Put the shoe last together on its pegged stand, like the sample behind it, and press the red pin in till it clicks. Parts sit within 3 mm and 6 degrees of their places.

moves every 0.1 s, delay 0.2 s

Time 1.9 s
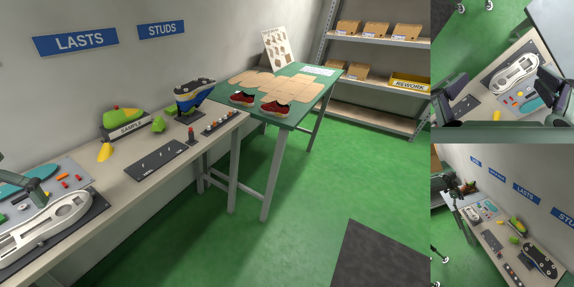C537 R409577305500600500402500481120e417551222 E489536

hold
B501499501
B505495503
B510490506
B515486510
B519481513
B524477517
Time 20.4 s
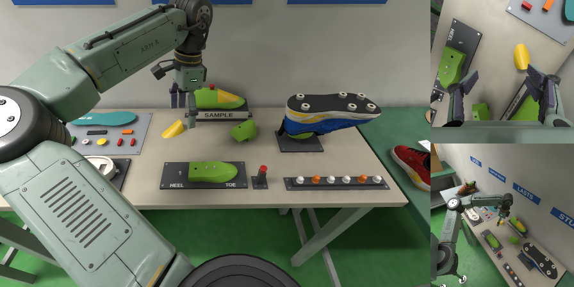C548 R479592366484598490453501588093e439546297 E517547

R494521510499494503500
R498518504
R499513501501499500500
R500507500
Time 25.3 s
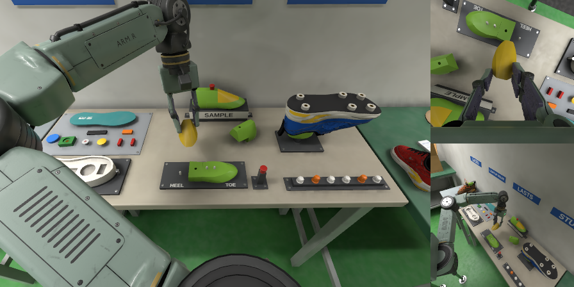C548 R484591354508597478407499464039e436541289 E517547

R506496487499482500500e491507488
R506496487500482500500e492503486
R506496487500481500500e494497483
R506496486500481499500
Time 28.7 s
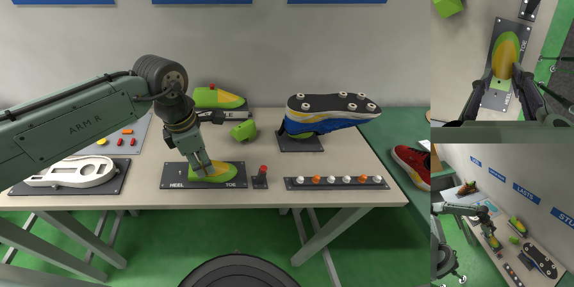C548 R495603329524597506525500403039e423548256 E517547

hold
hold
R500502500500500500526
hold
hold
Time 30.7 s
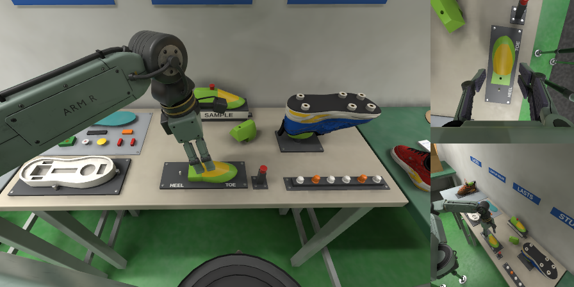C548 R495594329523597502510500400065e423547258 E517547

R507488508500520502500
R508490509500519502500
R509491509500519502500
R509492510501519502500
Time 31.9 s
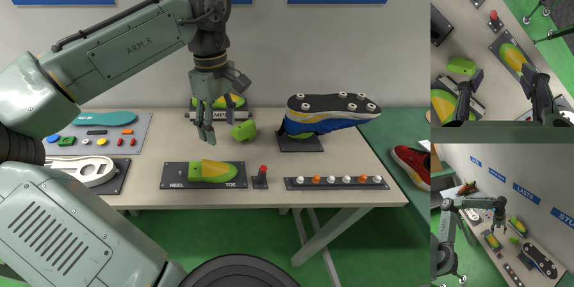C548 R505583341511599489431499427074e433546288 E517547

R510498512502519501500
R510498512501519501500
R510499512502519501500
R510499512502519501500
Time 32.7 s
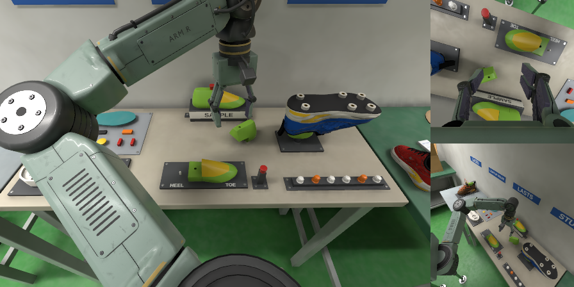C548 R514582351503599489403500475074e444549305 E517547

R510501512502519500500e511500511
R510502512502519499500e510505512
R510502512502519500500
R511502512502519500500
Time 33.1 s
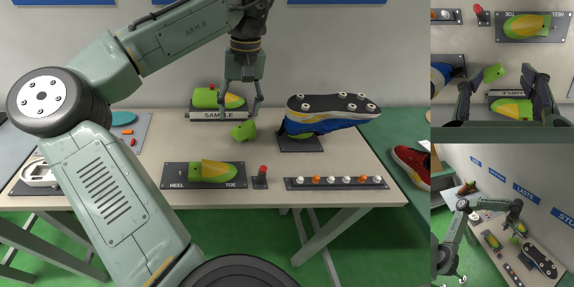C548 R519583357500600492400500507074e450547310 E517547

R511504512502520500500
R510505511502519499500e508505509
R510506511502519499500e507495503
R509506511502519499500e507492502
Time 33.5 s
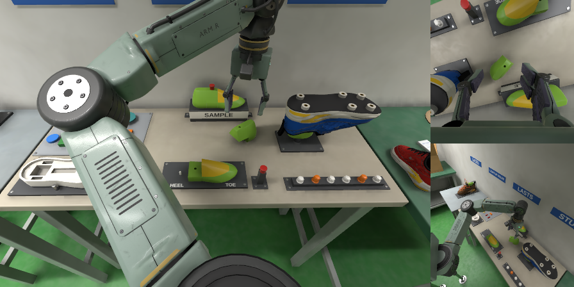C548 R523584361498600494405500532074e454549314 E517547

R509508510502519499500e506500504
R508510509502519499500
R506512508502519499500
R505513506502519498500
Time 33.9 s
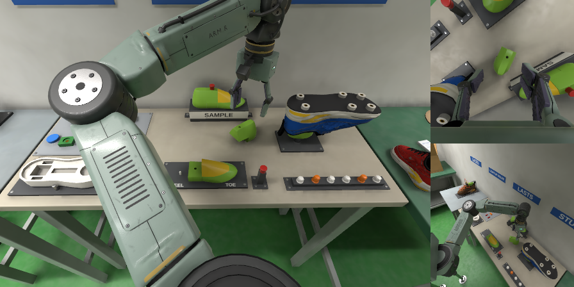C548 R527587366498600498420500559074e457549317 E517547

R504515504501519498500
R502515502501517499500
R501514501501511500500e496508500
R500512500e496505499
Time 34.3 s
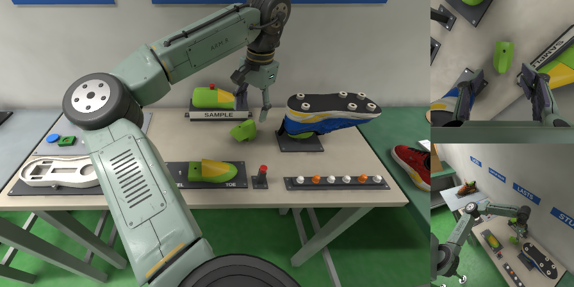C548 R529592368500600499436501577074e457554318 E517547

R500507500e498501499
hold
hold
hold
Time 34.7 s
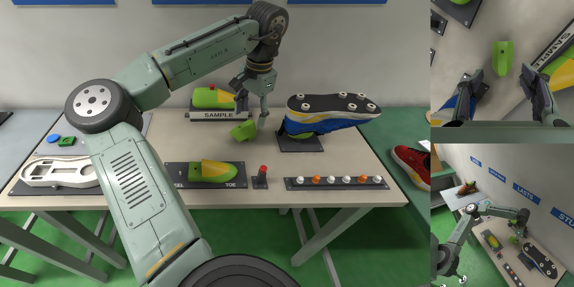C548 R529597368500600500442500581074e456556319 E517547

R499507500
R499516500
R500526500
R500531500
R500527500e496512500
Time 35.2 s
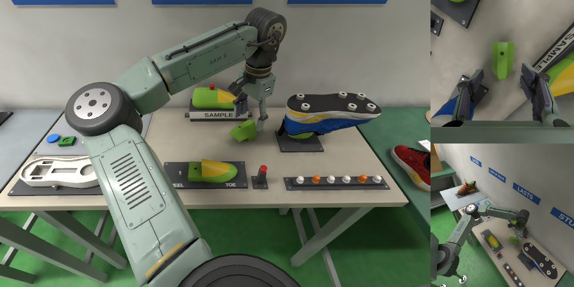C548 R529601368500600500442500581074e456558319 E517547

R500518500500500499460
R500510500500500499460
R500505500500500500460
R500502500500500500460
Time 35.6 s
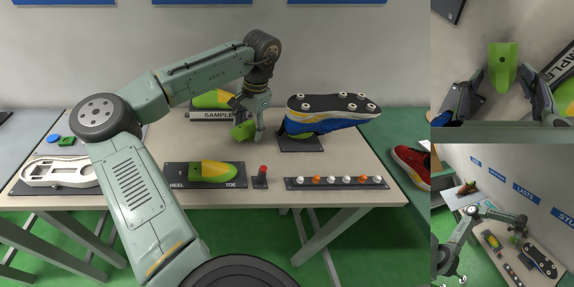C548 R529611368501600500442500581071e454563319 E517547

R500500500500500500460
R500500500500500500490
R500500500500500500490
R500500500500500500490
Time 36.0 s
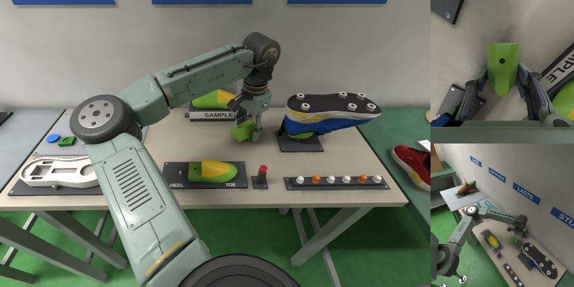C548 R529612368500600500442500581056e454564319 E517547

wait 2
R500493500500496500500
R499486499500492500500
R498480498500487500500
R496479497500483500500e500484496
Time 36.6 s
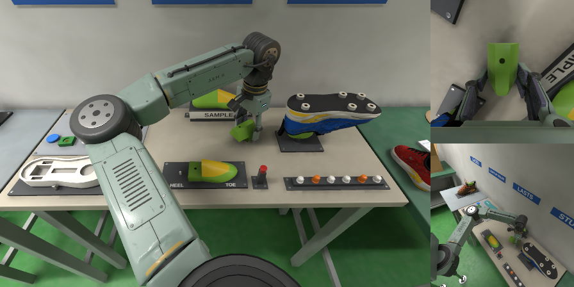C548 R529611368500600500440500580056e454564319 E517547

R493480496500480500500
R491482494500481500500
R490484492499481500500
R488485490499481500500
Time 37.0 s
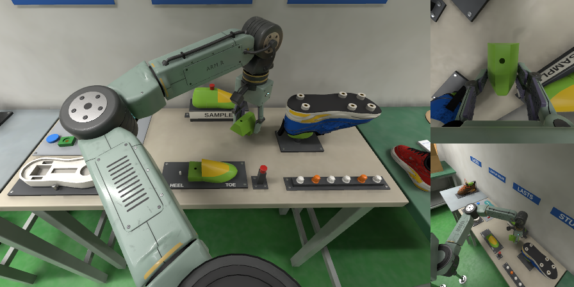C548 R527602367500600500421500561056e453557316 E517547

R487488489500481500500e490488487
R486488489500481500500e488488485
R485490489500481500500e489489485
R485492488499481500500
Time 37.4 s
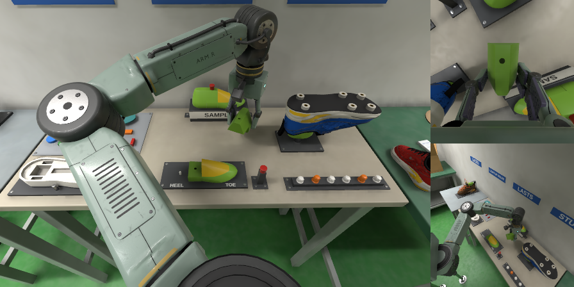C548 R522597363500600500408500540056e449554312 E517547

R484493488499481500500
R484493488500481500500
R484494488500481500500
R484495487500481500500
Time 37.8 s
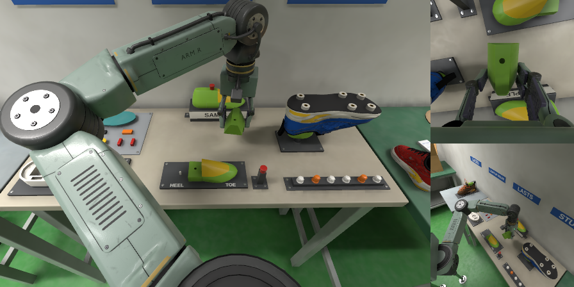C548 R515593358501600500400501510056e443550304 E517547

R484496487499481500500e489491481
R484496487499481500500e490490480
R483496488500481500500e490491479
R483497488500481500500
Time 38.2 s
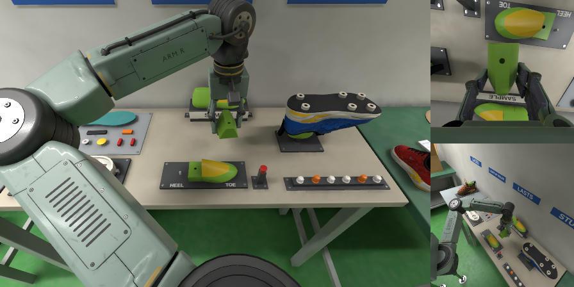C548 R509591353501600500401501485056e439548298 E517547

R483497487500481500500
R484498487499481500500
R484499487499481500500
R484499487500481500500
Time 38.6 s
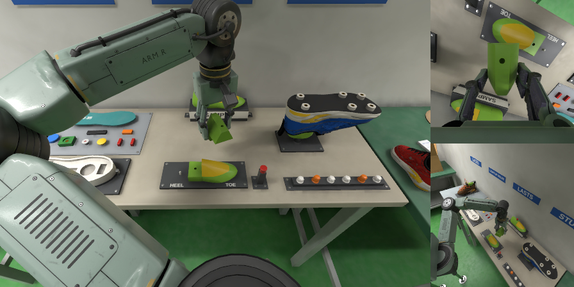C548 R501590347501600501411501455056e433544287 E517547

R483499487500481500500e493492476
R483499487499482500500e494494478
R484500487499481500500e491507484
R484501487500481500500e489512485
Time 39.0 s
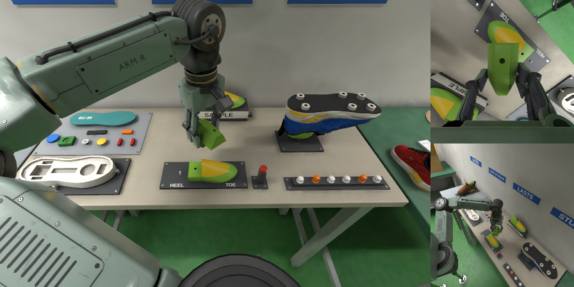C548 R495589342500600501425501434056e431543279 E517547

R483503488500481500500
R483504488500481500500
R484506488499481500500
R485507488499481501500
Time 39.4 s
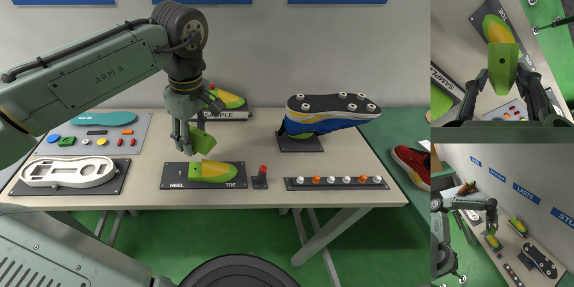C548 R488590337500600501446501416056e427545272 E517547

R487509489500481501500
R488512490500481500500
R490516493500481500500
R493518495500482500500e499498487
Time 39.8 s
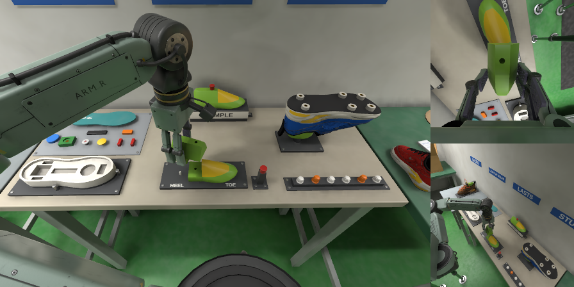C548 R482593332499600500471500404056e425545263 E517547

R496518497500486500500
R498517498500491500500
R500514500500495500500
R500510500
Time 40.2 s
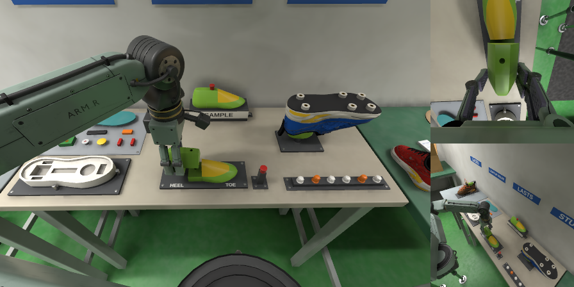C548 R478601329500600500498500400056e424545258 E517547

R500504500
hold
hold
R502500500
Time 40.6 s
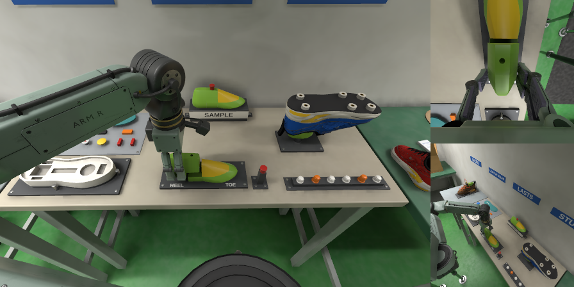C548 R478605329500600500501500400056e423546258 E517547

R504501499500501500500
R504503499
R502505500
R500506500
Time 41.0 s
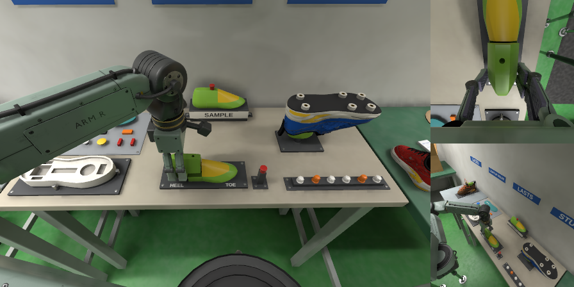C548 R479606329499600500500500400056e423546258 E517547

R500507500
R500507500
R500507500
R500504500
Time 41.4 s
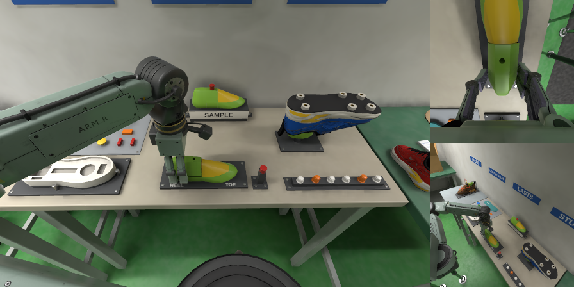C548 R479609329500600500500500400056e423548259 E517547

hold
R500501500
hold
R500501500500500500515
hold
R500501500
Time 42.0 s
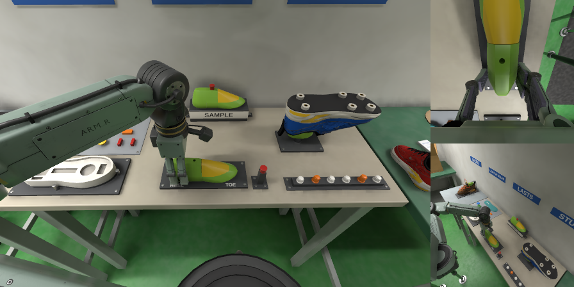C548 R479610329500600500500500400056e423548259 E517547

hold
hold
hold
R500491500
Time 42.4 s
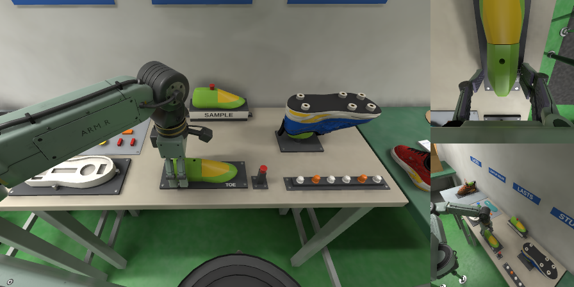C548 R479610329500600500500500400071e423548259 E517547

R500483500e503491497
R500487500
R500495500
hold
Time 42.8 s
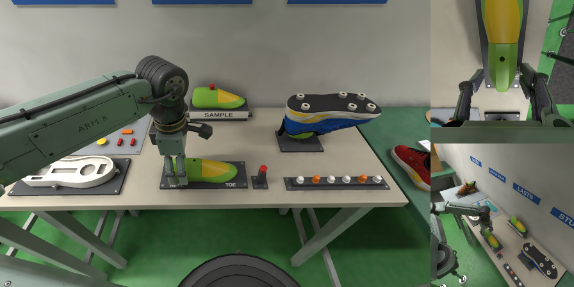C548 R479606329499600500500500400071e424546258 E517547

hold
R500488500e498504501
R500477500500501500500
R500476500500506500500
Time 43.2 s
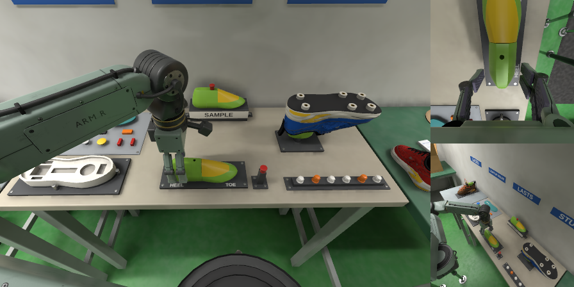C548 R479605329500600500500500400071e424546258 E517547

R501482500500512500500
R503485500500517500500
R504486500500519500500
R506487499499520500500
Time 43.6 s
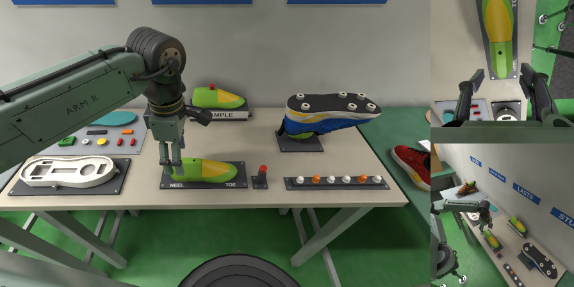C548 R480596329500600501488501401071e424546259 E517547

R507489499499519500465
R509490500500519500500
R510490499500520500500e501501510
R511491499500520500500e502500510
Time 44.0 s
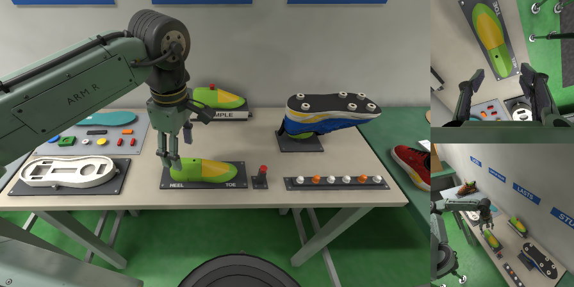C548 R482590329500600500461500408069e423548262 E517547

R512492498500519500500
R513493498500519500500
R513493499500519500500
R513494499500520500500
